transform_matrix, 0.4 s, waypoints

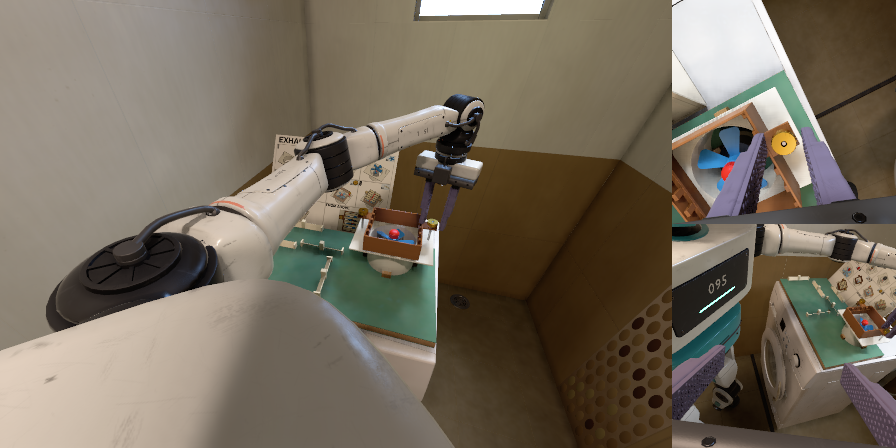R 335 -118 442, -26 77 -58, 92 38 8, 128. L 575 443 158, -1 -1 -100, 45 -89 0, 39. Base. Head 63 36. Camera 110 78 536, 37 72 -58, 89 -46 0
right matrix: -0.284 0.923 -0.260 0.335 0.517 0.376 0.769 -0.118 0.808 0.084 -0.583 0.442; gripper: 0.128
left matrix: 0.894 0.449 -0.008 0.575 0.449 -0.894 -0.007 0.443 -0.011 0.003 -1.000 0.158; gripper: 0.039
base: 0.000 0.000 0.000
head: 1.095 0.624

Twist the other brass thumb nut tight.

left matrix: 0.893 0.449 -0.008 0.571 0.449 -0.893 -0.008 0.447 -0.010 0.003 -1.000 0.185
head: 1.086 0.621
